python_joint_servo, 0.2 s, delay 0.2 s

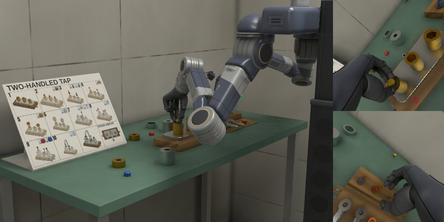R joints 57 62 -83 122 38 -89 53, 447 -175 133, 0 0 -100, 100 1 0, 31, tips 15 24 124, 24 70 126, 7 70 126, -10 40 66, -22 39 60. L joints 80 47 -87 128 43 -82 16, 397 203 106, 0 1 -100, -94 33 0, 12, tips 15 -33 124, 24 -61 125, 6 -59 125, -10 -42 56, -22 -42 51. Torso joints 574. Base. Camera -679 1492 487, 65 -73 -20, -75 -66 0
right.servo_j([0.994, 1.084, -1.443, 2.132, 0.663, -1.555, 0.931])
right.gripper.move(0.031)
right.move_thumb(0.015, 0.024, 0.124)
right.move_index(0.024, 0.070, 0.126)
right.move_middle(0.007, 0.070, 0.126)
right.move_ring(-0.010, 0.040, 0.066)
right.move_little(-0.022, 0.039, 0.060)
left.servo_j([1.399, 0.814, -1.518, 2.238, 0.753, -1.429, 0.286])
left.gripper.move(0.012)
left.move_thumb(0.015, -0.033, 0.124)
left.move_index(0.024, -0.061, 0.125)
left.move_middle(0.006, -0.059, 0.125)
left.move_ring(-0.010, -0.042, 0.056)
left.move_little(-0.022, -0.042, 0.051)
torso.move(0.574)
base.move(0.000, 0.000, 0.000)

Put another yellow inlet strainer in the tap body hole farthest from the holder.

right.move_index(0.024, 0.069, 0.126)
right.move_little(-0.022, 0.039, 0.059)
left.servo_j([1.400, 0.814, -1.519, 2.238, 0.753, -1.429, 0.286])
left.gripper.move(0.020)
left.move_thumb(0.015, -0.029, 0.124)
left.move_index(0.024, -0.064, 0.125)
left.move_middle(0.007, -0.063, 0.125)
left.move_ring(-0.010, -0.041, 0.056)
left.move_little(-0.021, -0.041, 0.051)
